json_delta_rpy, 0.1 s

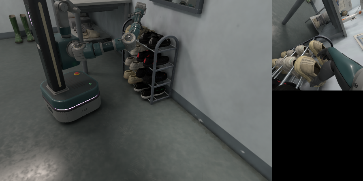R 647 -122 606, 34 -4 -94, 21 98 3, 88, tips 8 -10 123, 21 94 126, 4 93 126, -13 93 122, -28 95 107. Base. Camera -486 -1279 1057, 58 59 -57, 73 -69 2

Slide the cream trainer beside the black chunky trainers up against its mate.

{"arm": {"position": {"x": 2.1, "y": -0.7, "z": -5.5}, "rotation": {"roll": 0.2, "pitch": 0.1, "yaw": 0.0}, "grip": 0.91}}
